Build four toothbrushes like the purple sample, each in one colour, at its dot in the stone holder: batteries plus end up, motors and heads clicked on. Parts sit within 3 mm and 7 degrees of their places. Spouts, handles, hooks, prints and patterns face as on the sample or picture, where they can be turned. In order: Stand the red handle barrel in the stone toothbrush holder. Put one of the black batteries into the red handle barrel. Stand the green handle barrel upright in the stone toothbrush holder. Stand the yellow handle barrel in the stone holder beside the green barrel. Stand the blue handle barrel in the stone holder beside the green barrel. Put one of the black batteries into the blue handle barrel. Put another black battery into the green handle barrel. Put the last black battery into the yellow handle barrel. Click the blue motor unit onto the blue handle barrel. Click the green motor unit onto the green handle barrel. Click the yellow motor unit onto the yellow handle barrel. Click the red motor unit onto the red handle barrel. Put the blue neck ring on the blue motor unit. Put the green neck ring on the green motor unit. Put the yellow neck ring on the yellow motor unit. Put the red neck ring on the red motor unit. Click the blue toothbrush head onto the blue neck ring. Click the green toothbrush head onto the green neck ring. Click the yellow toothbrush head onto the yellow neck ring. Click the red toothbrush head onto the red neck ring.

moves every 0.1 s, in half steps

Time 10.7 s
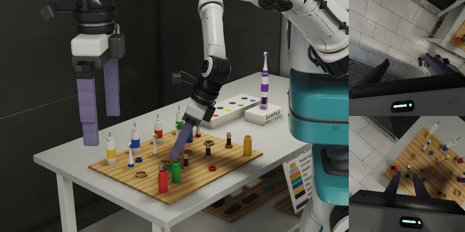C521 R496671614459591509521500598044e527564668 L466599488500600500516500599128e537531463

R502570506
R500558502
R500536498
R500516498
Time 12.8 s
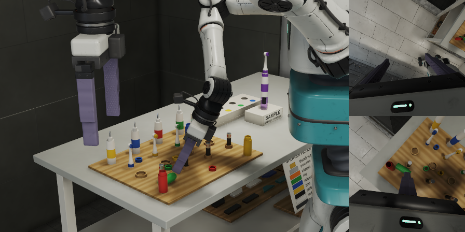C521 R496683615458590509521500598000e526576668 L466599488500600500516500599128e537531463

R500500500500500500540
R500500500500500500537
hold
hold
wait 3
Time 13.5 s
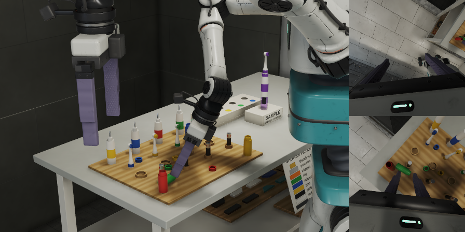C521 R496683615458590509521500598043e526576668 L466599488500600500516500599128e537531463

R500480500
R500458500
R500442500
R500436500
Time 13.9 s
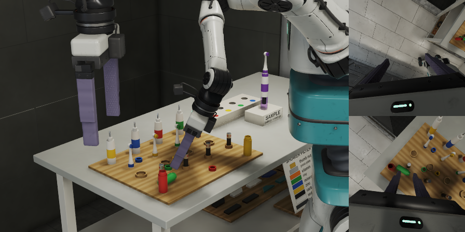C521 R496676615458590509521500598043e527570670 L466599488500600500516500599128e537531463

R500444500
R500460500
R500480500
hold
